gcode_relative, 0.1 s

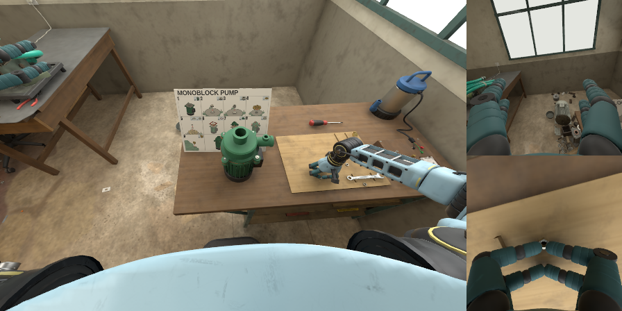R 405 -433 4, 0 0 -100, 22 98 0, 4, tips 19 -10 107, 19 10 107, -19 6 108, -19 -6 108. L 477 425 528, 100 4 -7, 3 -99 -14, 112, tips 19 66 131, 19 -66 131, -19 -66 131, -19 66 131. Base. Camera 122 -6 674, 53 -4 -84, -8 -100 0

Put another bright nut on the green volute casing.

T1 G91 G1 X-0.1 Y0.0 Z2.2 A0.0 B0.0 C0.0 S0.8
T1 M100 (middle) 0.0 0.1 0.9
